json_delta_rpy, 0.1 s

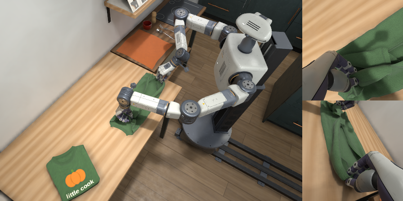R 477 -8 830, 12 6 -99, 90 41 14, 2, tips 17 37 126, 25 54 127, 3 55 126, -13 48 122, -28 49 109. L 671 291 846, -49 19 -85, -80 30 53, 0, tips 15 -39 125, 22 -53 126, 4 -52 126, -13 -47 122, -28 -49 109. Base. Camera 610 894 1917, -5 -56 -83, -100 -1 7

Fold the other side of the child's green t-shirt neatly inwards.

{"right": {"position": {"x": -0.4, "y": 0.6, "z": -0.8}, "grip": 0.00}, "left": {"position": {"x": -0.7, "y": 0.1, "z": -0.8}}}
